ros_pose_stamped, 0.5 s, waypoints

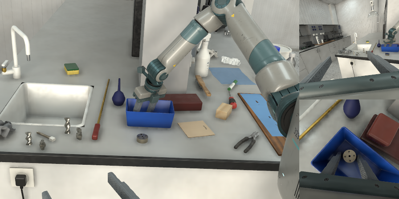R 478 -680 20, 18 -30 -94, -86 -52 0, 58. L 635 99 265, 48 -87 -7, -88 -48 0, 128. Camera 558 683 752, -7 -90 -43, -100 4 7
right_pose: {position: {x: 0.4781, y: -0.6800, z: 0.0204}, orientation: {x: 0.857, y: -0.484, z: 0.156, w: 0.087}}
right_gripper: {position: 0.0581}
left_pose: {position: {x: 0.6345, y: 0.0986, z: 0.2649}, orientation: {x: 0.629, y: -0.374, z: 0.587, w: 0.345}}
left_gripper: {position: 0.1280}

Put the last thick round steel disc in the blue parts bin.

right_pose: {position: {x: 0.4761, y: -0.6685, z: 0.0936}, orientation: {x: 0.859, y: -0.480, z: 0.157, w: 0.085}}
left_pose: {position: {x: 0.6343, y: 0.0988, z: 0.2650}, orientation: {x: 0.629, y: -0.374, z: 0.588, w: 0.345}}
